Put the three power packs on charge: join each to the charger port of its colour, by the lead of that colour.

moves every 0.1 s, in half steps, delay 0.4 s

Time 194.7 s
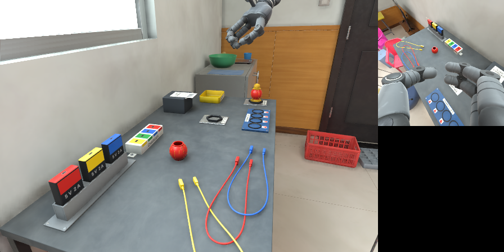C524 R542522470441567455450513585015t500480659i515518660m485518660e700479499

R481510455519482506500
R480512445527476509500
R477514441531470512500e466446530
R477516439533466514500e457426535
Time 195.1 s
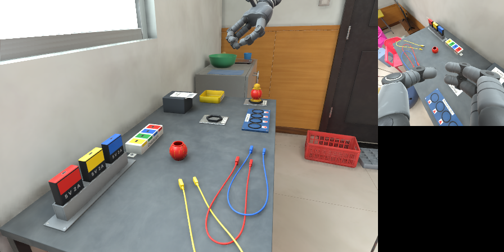C524 R541523467441568456448509585015t500480658i515518660m485518660e700479499

R482512451529472512500e458424531
R490506467519480506500e474456519
R493502477515484506500e483498506
R493502477513486506500e486524500
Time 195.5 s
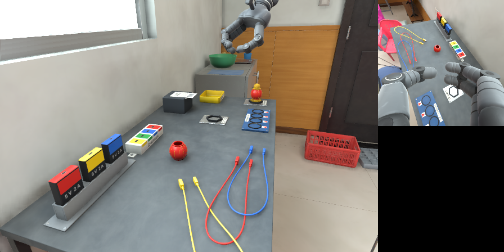C524 R536527456445573459432489572015t500480658i515518660m485518660e692469506

R491502477511486505500e482522502
R491504479514486504500
R491504477516486504500
R489506471517480506500
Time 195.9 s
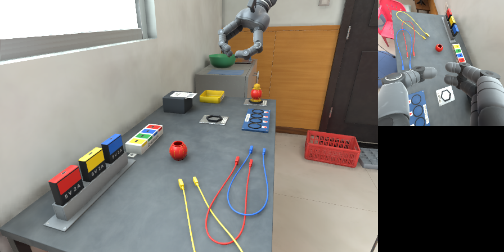C524 R534529450447576462423474558015t500480658i515518660m485518660e684458511

R490506469521476507500
R490506469524474505500
R486506464526470505500
R483510458529464508500
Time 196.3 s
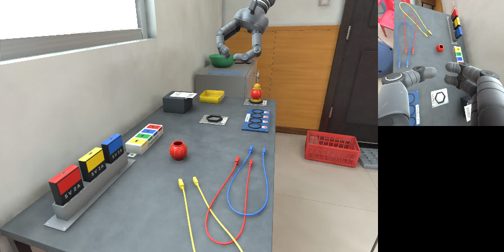C524 R532530446448578465418466546015t500480658i515518660m485518660e679466511

R483512456531460508500
R482510451535456506500
R482510449537452507500
R480512449537450507500
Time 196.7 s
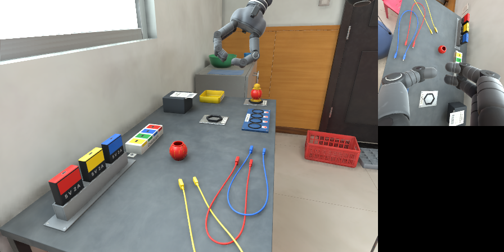C524 R529533439451581468413455519015t500480658i515518660m485518660e668478509

R481512453536450504500e413530487
R485510458530456504500e424496497
R488508462526460501500e433470508
R490506467524462501500e436458512
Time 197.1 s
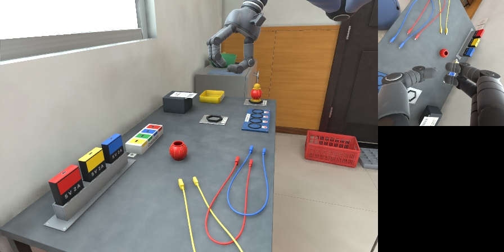C524 R524536429457586474416451476015t500480658i515518660m485518660e649491506

R488506466524462501500e436454512
R488508464522462501500e437454508
R486508462522460501500e431452504
R486508462522458499500e427452501
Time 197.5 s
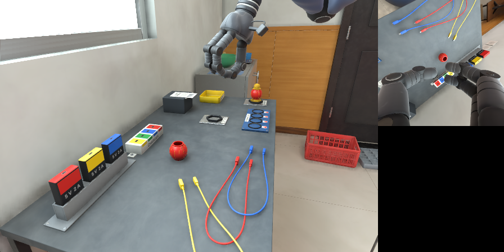C524 R521539421462590480432458439015t500480658i515518660m485518660e630492505

R486508462522458499500e426450497
R487510460522454499500e421446490
R485510456525450497500e411446485
R481510453525448495500e402444476
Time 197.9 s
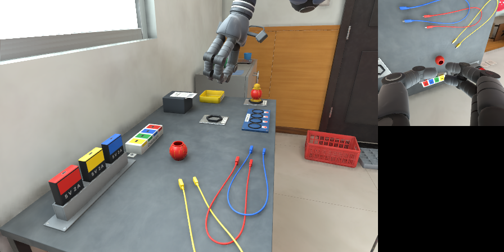C524 R518542413467593485455471416015t500480658i515518660m485518660e614482506

R480512449525444495500e399444468
R480514447523444493500e398440461
R482514447523444493500e395426453
R480514445523442493500e392412445
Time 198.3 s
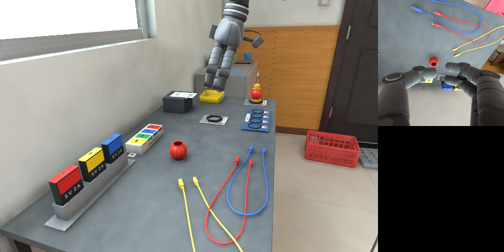C524 R514545405473596491489488401015t500480658i515518660m485518660e594470503

R479516443521442491500e391402434
R477520441520442488500e394404425
R477524443518444488500e400410413
R478536445516446488500e407418404
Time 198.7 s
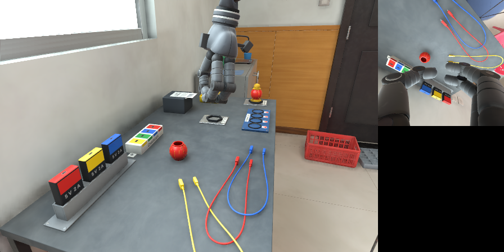C524 R509549394480598499532505405015t500480658i515518660m485518660e569456494

R480548447514448488500e421454408
R485554458511456489500e442504427
R489560471507468491500e464532451
R496548483502482496500e483534478
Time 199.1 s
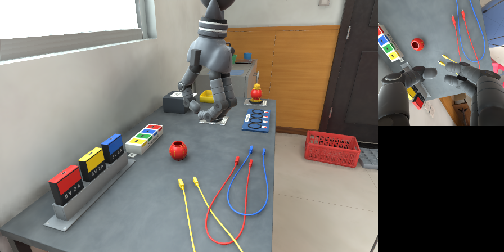C524 R504555381487599506570513430015t500480658i515518660m485518660e544435475

R499532492
R502520496500500500500
hold
hold
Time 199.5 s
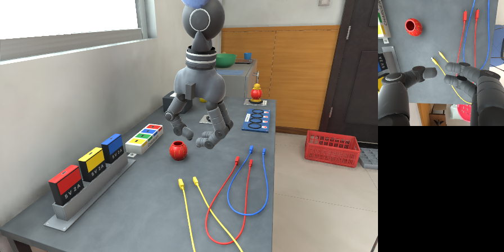C524 R501567374493599510589511455015t500480658i515518660m485518660e529432458

hold
hold
hold
hold
